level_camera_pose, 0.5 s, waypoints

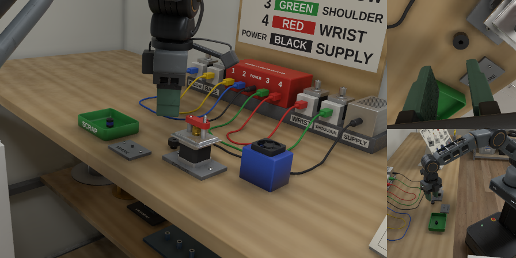R -27 237 723, -1 100 1, 1 1 -100, 34. Camera 1193, 3 36 93, 100 -7 0
R493559431499600501501501400034

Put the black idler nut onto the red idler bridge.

R495564430499600501440500420034
